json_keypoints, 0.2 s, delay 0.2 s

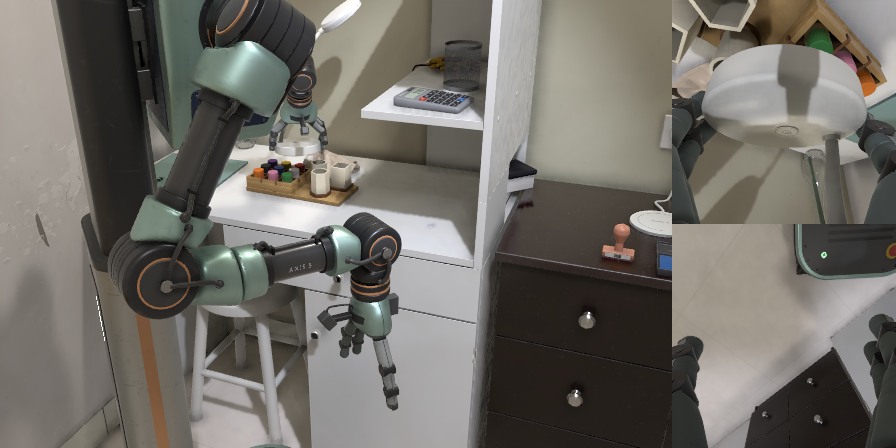R 204 -259 763, 0 0 -100, 0 100 0, 126, tips 0 -75 146, 12 74 147, -12 74 147. L 387 517 881, 11 46 -88, -97 23 0, 108, tips 0 63 146, 12 -62 147, -12 -62 147. Base. Camera -208 -1080 1462, 36 83 -43, 91 -41 -2
{"right": {"points": [203.8, -259.0, 882.7, 203.7, -332.2, 762.7, 203.7, -186.1, 762.6], "thumb": [0.0, -74.9, 145.6], "index": [11.5, 73.6, 146.7], "middle": [-11.5, 73.6, 146.7]}, "left": {"points": [374.2, 462.1, 987.3, 324.8, 531.9, 881.4, 449.6, 502.3, 881.4], "thumb": [0.0, 63.2, 146.3], "index": [11.5, -62.2, 146.6], "middle": [-11.5, -62.0, 147.1]}, "base": [0.0, 0.0, 0.000]}

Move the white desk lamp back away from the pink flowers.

{"right": {"points": [203.7, -259.3, 882.6, 203.6, -332.5, 762.7, 203.6, -186.4, 762.5]}, "left": {"points": [291.2, 422.1, 961.0, 229.5, 478.5, 857.9, 342.5, 487.7, 857.7], "thumb": [0.0, 25.3, 145.6], "index": [11.5, -30.3, 146.8], "middle": [-11.5, -32.4, 148.1]}, "base": [0.0, 0.1, 0.000]}
